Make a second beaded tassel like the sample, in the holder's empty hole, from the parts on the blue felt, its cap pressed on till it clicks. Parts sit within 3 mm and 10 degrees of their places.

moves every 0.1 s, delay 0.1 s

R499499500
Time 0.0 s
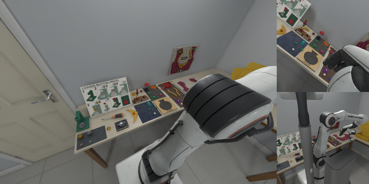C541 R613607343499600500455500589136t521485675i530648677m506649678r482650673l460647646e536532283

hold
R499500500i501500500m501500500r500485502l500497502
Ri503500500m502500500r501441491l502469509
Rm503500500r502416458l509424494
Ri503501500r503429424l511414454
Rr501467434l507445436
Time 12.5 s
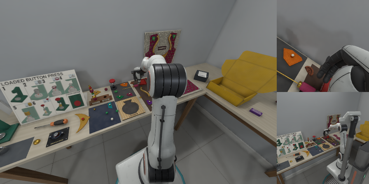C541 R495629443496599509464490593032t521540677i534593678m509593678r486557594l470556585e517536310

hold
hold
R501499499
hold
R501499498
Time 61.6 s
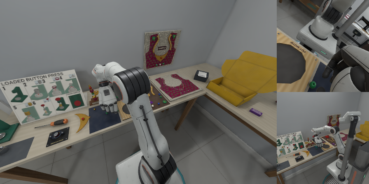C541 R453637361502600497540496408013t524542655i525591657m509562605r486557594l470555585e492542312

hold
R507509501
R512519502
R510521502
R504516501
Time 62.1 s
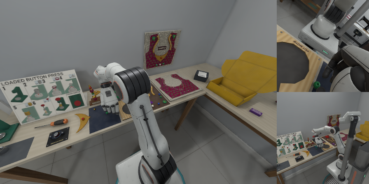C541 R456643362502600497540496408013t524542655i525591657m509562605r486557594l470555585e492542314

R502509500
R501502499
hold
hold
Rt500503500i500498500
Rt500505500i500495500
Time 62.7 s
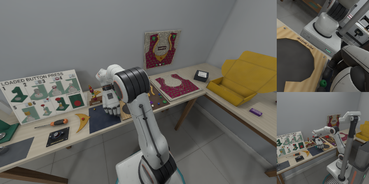C541 R456646362502600497540496408013t524542654i525591656m509562605r486557594l470555585e491543314

hold
Ri500496500
Rt500502500i500496500
Ri500496500
Rt500499500i500499500
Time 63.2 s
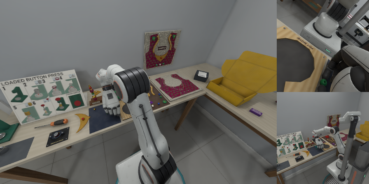C541 R456646362502600497540496408006t524547654i525586656m509562605r486557594l470555585e491543314

Rt501502499i501497499m500500499r500500498l501500499
Rt501507497i501493497m500499495r500500496l501500496
R501500500t502511495i502490495r500500496
R501499500t501510496m500500495r500500496l501501496
R501496500t501511496i502490496m500500495r500500496l501501496
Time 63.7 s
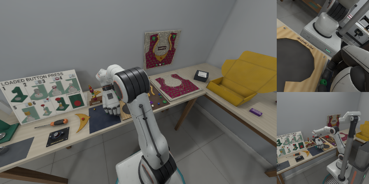C541 R456646362502600497540496408003t525549653i526583655m509561601r486557590l470556581e491543314

R501491499t501507498i501493498r500500496
R501485499t500503499i500496499m500500496r499501496l500501497
R501480499m500500496r499501496l500501497
R501479500m500500496r500501496l500501497
R501482500t501506498i501495498m500500496r500501496l500501497
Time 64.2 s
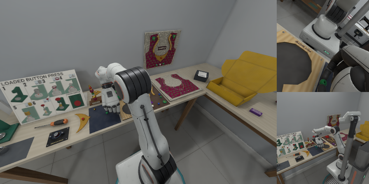C541 R456639362501600497540497408003t524548654i525583656m509562594r486558584l470558576e493541312

R500489500t501507497i501494497m500501497
R501496499t501508497i501493497r499502498l500501498
Rt501507498i501494497m500502498r499502498
Rt501504499i501496498l500501499
R500499500500499500500r500502499
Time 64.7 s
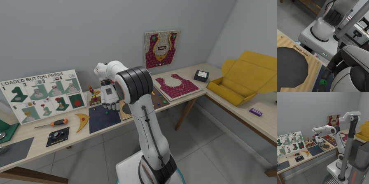C541 R456635362501600497540496408004t524549654i525583656m509564589r486560580l469559572e493541311

R498496503500492500500
R496493506500485500500
R493490509500478500500t500505498
R492488511500473500500t501506497i501494497
R491487511501471499500t501507497i501493497
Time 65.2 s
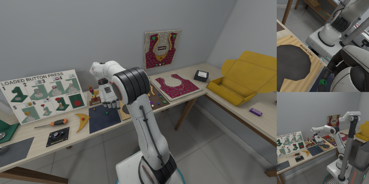C541 R454632365502600497563496422004t525548654i526584656m509564589r486561579l469560572e489542311

R491487512501471499500t501508496i501492496
R491487512501471499500t501509496i502491495
R492487511501471500500t501511496i502490495
R492487511501472500500t501510496
R492486511501472500500t501511496i501489496
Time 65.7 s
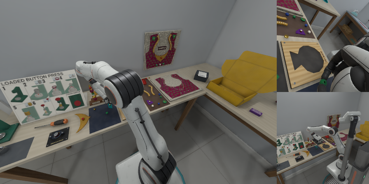C541 R449625372503600498594497467003t525549654i526583656m509564589r486561579l469560572e486542307

R491487512501471500500i502489495
R491487511501471500500
R492486511501472500500
R493486511501472500500
R492486511501471500500
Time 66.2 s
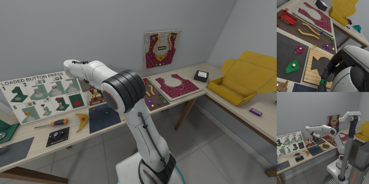C541 R443618379504600500597496522003t524549654i526583656m509564589r486561579l469560572e489538300

R492487511501471501500
R492487512501472501500
R493486511501472501500
R492486511501471501500
R492486512501472502500
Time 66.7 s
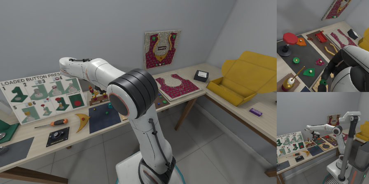C541 R438611386504600501571496570003t524549654i526583656m509564589r486561579l469560572e497534293

R492487512501472502500
R493486512501471502500
R493486511501471502500
R493486511501471502500
R493486511501473502500
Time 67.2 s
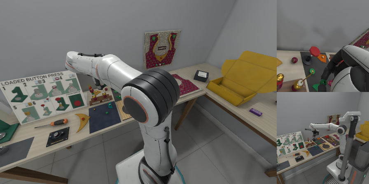C541 R433605392503600502523497597003t524549654i526583656m509564589r486561579l469560572e506531288

R494487511501475502500
R495490509501480502500
R497493506501486502500
R499496503
hold
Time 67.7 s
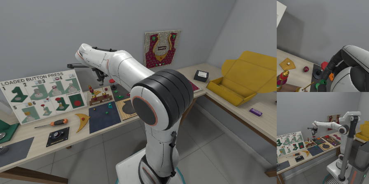C541 R430600397501600503485497599003t524549654i526583656m509564589r486561579l469560572e509531287

Rt502509496i501491495
R501499499500500501500t502506498i501494497
Rt502504498i501495498
hold
R500501500
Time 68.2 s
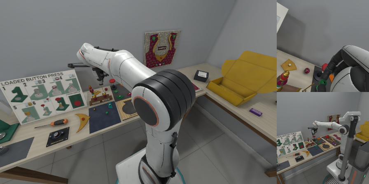C541 R429599397500600503485497599004t525548654i526583656m509564589r486561579l469560572e509531286

R494506499t500505498i500495498
R489511498
R491512498
R497509499
R500505500
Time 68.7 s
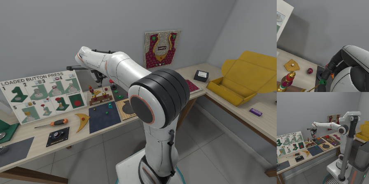C541 R426604397500600503485497599004t525548654i525583657m509564589r486561579l469560572e507531288

hold
hold
hold
R501511499
R501523499
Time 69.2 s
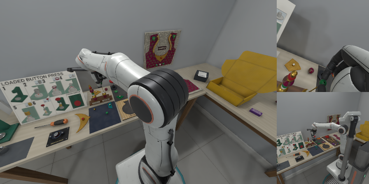C541 R426607397500600503485497599004t525548654i525583657m509564589r486561579l469560572e507531288

R501532499t500506498i501494497
R501533500t500505498i501495497
R501528500
R501520499t501504499i501496498
R501510499t500502500i500499500
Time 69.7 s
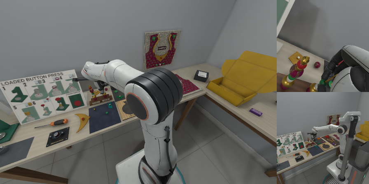C541 R426623397500600503485497599004t525548654i526583656m509564589r486561579l469560572e505532290

Rt500499500i500501500
Ri500501500
Rt500498500i500502500
Rt500498500i499502500
Rt500494500i499506500m500499503r500499502l500499502
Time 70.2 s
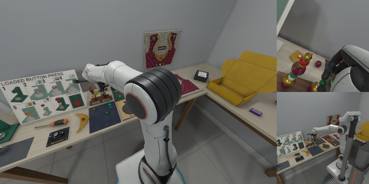C541 R426623397500600503485497599008t525546655i525586657m509564589r486561579l469560572e505532290

Rt500496500m500499508r500500505
Rt500498500m500499508r500498505l501497507
Rm500500509r500497509l502496506
Rm499500508l501498507
Rm499499507r499501505l501499505
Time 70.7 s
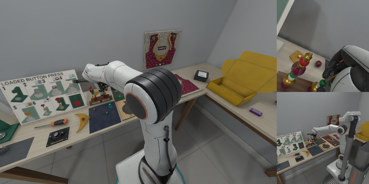C541 R426623397500600503485497599013t525542655i524591657m509563601r486558589l470555580e505532290

Rr500500503l500501504
Rm500500502r500500503l501500503
Rr500499502
R501497499
R501484499m500500501r500499501
R502469500
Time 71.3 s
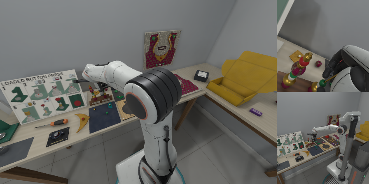C541 R426622397500600503485497599013t525543655i524592657m509562605r486558593l470555585e505532290

R507458500500499500500
R515456501500498500500
R531470502500496500500
R545493503500494500500
R552509504500494500500
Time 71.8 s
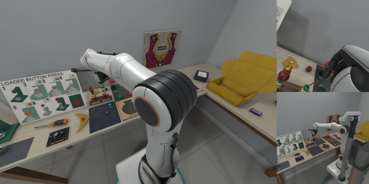C541 R435605398500600504481496598013t525543655i524592657m509561605r486557594l470555585e513530283

R552515504500494500500
R551518503500494500500
R551519503500494500500
R551518504500494499500
R551518504500494499500
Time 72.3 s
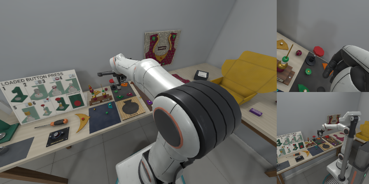C541 R463614400498600503469496595013t525543655i524592657m509561605r486557594l470555585e519530274

R551518504500494499500
R550519503500494499500
R551519504500494499500
R550520503500494499500
R547522503500494499500
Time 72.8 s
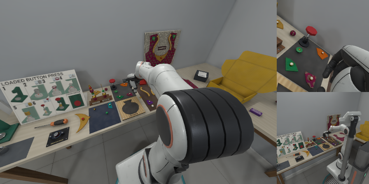C541 R490624402498600503458496591013t525543655i524592657m509561605r486557594l470555585e518530274

R539525503500495499500
R524525502
R510522500500499499500
R503513499
hold
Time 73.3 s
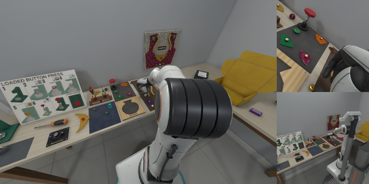C541 R505637403498600503452496588013t525543655i524592657m509561605r486557594l470555585e519530281

hold
hold
hold
hold
R499500500
hold
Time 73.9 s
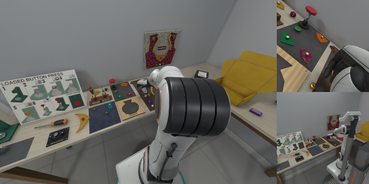C541 R505637403498600503452497588013t525543655i524592657m509561605r486557594l470555585e519530281

hold
hold
R496508497
R493517495
R494519496
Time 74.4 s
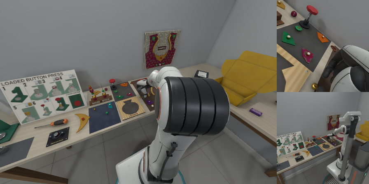C541 R503641402498600503452497588013t525543655i524592657m509561605r486557594l470555585e519530282

R497514498
R499508499
hold
hold
Rt500502500i501497500
Rt500505500i501494500
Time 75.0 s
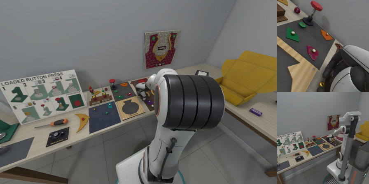C541 R502645401498600503452497588012t525543655i525591657m509561605r486557594l470555585e519530284

hold
Ri500494500
Rt500502500i500494500
Rt500502500i501494500
Rt500503500i501494500
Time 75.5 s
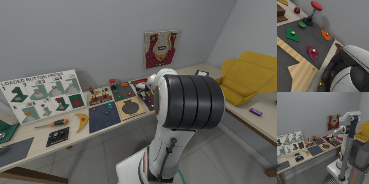C541 R502645401498600503452497588002t525548655i526582657m509562605r486557594l470555585e519530284

Rt500504500i501494500
Rt500501499i500497498r500500499
Rt500505497i500495496m500500497r500501496l500501497
Rt501508495i501492494m500499495r500500496l501500496
Rt501509495r500500496l501501496
